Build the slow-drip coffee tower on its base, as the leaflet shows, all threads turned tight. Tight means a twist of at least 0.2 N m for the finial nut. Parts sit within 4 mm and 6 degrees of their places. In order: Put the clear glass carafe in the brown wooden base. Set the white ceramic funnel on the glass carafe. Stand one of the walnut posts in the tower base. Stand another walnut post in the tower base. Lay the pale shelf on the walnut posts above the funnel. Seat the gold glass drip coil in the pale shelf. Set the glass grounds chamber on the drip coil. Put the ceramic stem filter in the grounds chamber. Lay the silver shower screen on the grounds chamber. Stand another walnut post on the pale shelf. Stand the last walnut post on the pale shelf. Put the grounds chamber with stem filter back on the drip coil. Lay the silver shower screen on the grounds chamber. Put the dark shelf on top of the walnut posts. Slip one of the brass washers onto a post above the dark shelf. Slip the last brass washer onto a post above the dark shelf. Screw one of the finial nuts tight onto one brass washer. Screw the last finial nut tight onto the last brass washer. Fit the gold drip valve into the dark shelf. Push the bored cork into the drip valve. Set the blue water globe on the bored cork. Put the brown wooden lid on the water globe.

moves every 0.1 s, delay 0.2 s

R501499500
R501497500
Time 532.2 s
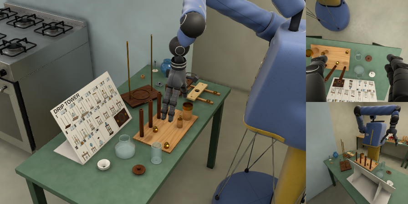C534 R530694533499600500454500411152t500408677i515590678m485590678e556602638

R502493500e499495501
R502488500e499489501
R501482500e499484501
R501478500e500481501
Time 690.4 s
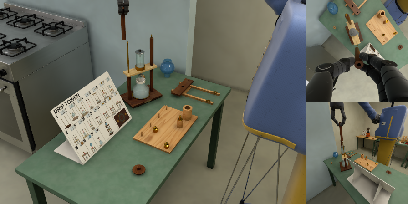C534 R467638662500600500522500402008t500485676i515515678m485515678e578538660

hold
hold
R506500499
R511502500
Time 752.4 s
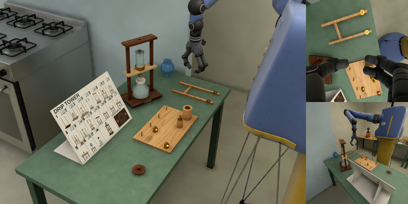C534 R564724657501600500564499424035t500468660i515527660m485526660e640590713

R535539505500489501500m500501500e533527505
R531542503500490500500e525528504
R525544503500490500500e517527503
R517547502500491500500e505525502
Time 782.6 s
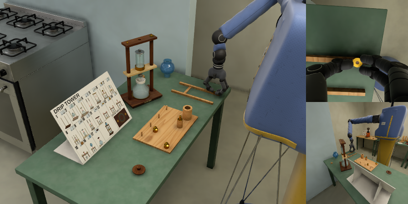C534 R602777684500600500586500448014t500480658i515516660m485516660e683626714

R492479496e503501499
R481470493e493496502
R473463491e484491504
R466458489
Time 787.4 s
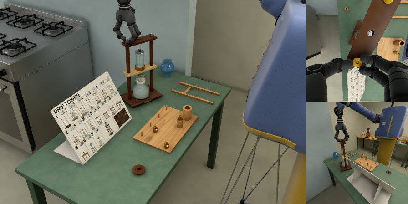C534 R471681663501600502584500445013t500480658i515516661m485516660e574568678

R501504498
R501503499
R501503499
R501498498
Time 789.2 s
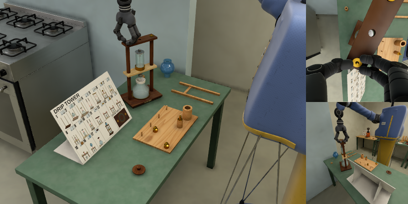C534 R471683663501600502584500445013t500480658i515515660m485516661e574569679

Rt500499500i500501500m500499500
Rt500498500i500502500m500501500
Rt500497500i500504500m500503500
Rt500497500i500505500m500504500
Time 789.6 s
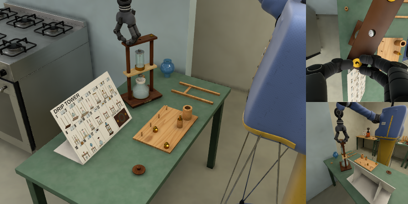C534 R471683663501600502584500445013t500480658i515515660m485516661e574569679

hold
R501498498m500504500
Rm500503501
Rm500503501
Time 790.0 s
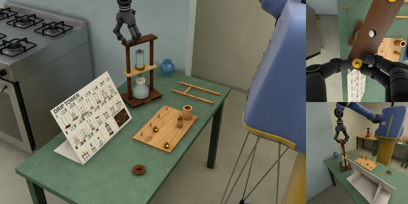C534 R471683663501600502584500445020t500477658i515520660m485518660e574569679

Rm500501500
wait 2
Rm500499500
R500499499
R500500499
R501500498
R501500498m500500501
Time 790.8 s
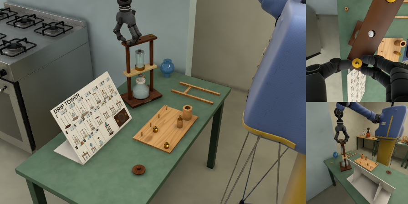C534 R471683663501600502584500445022t500476658i515520660m485520660e574569679

hold
Rt500501500
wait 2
Rt500505500i500495500m500495500
hold
Rt500505500m500495500
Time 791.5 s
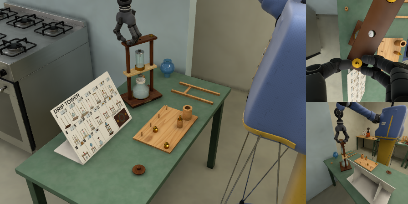C534 R471683663501600502584500445021t500477658i515520660m485520660e574569679

Rt500500501i500495500m500500501
Rt500499500i500495500
Rt500500499i500501500m500499499
Rt500502499i500500499m500498499
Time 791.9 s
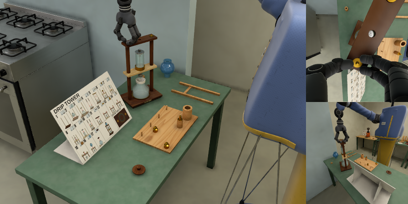C534 R471683663501600502584500445013t500481659i515515660m485517660e574569679

Rt500503499i500500499m500497499
Rt500503499
Ri500498499
R501499499
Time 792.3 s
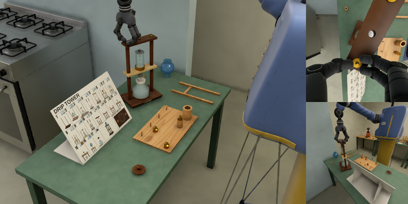C534 R471684663501600502584500445013t500480658i515515660m485517660e574569679

hold
hold
hold
R500500499
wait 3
R501499498
hold
hold
Rt500502499i500499499m500498499
Rt500501500i500499500m500499500
Rt500499500i500501500m500501500
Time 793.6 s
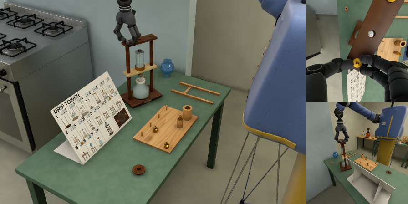C534 R471683663501600502584500445013t500480658i515515660m485517660e574569679

Rt500498500i500502500m500502500
Rt500496500i500504500m500504500
R501498498
Rt500497500m500504500
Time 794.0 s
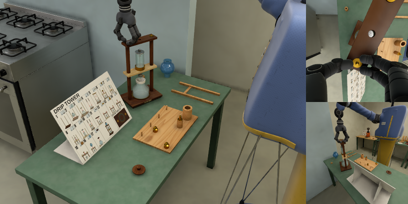C534 R471684663501600502584500445014t500480658i515516660m485517660e574569679

Rt500498500
Rt500501500i500502500m500501500
Rt500501500i500502500
Ri500502500
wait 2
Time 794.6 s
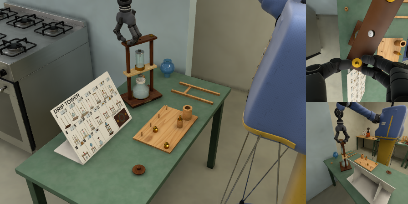C534 R471683663501600502584500445021t500477658i515520660m485521660e574569679

R501490498t500493500i500508500m500507500
R501481496501499500500
R504482489501498500500
R508490480500497500500e499489494
R510500476500497500500e499486492
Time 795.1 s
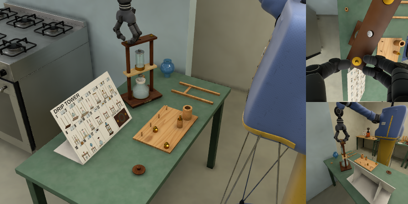C534 R471680663501600502584500446031t500473658i515526660m485526660e575567678

R509505474500496500500e498492494
R510510474500496500500
R510512476499496500500
R510515476499495500500
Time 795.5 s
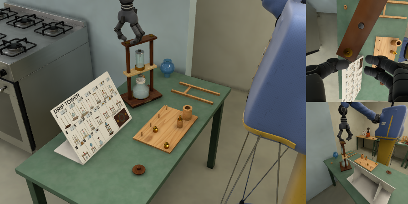C534 R475679654501600503586501450036t500470658i515528660m485528660e576562676

R510519474499494500500
R512525470500493500500e492518503
R514531467500491500500e491523504
R515536466499489500500e489524503
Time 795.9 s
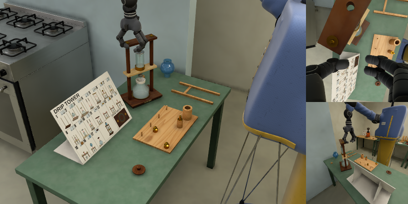C534 R479686643500600502590501456036t500470658i515528660m485528660e575565677

R515540466499489500500e487523500
R516543466499488500500
R516544468499488500500
R516545470499488500500
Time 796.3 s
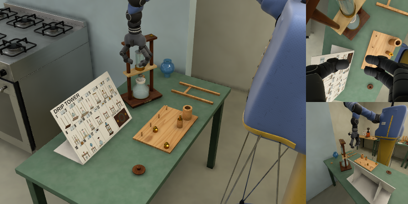C534 R485702630500600502595500470036t500470658i515528660m485528660e571573677

R515546471499488500500e484526495
R515546471500487500500
R516545471500487501500
R517546472499488501500
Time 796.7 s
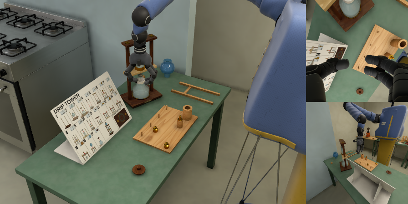C534 R491722617501600501599499488036t500470658i515528660m485528660e564583676

R517545473499489500500
R518546472499490500500e484531491
R518545471500490501500
R519543471500491501500
